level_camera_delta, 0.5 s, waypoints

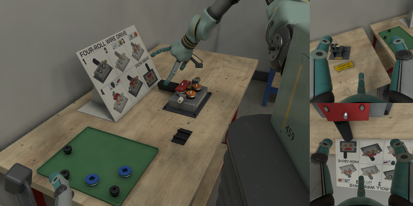R 54 466 1061, -47 81 35, -80 -22 -56, 142, tips 0 -82 147, 71 41 146, -72 41 147. L -175 320 209, -67 47 58, 46 -35 82, 142, tips 0 82 147, 71 -41 147, -71 -41 147. Base. Camera 624, 0 51 86, 100 0 0

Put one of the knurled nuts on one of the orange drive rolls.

R468501430486518506500t500500500i500500500m500500500 L501499500500500500500 B500500500
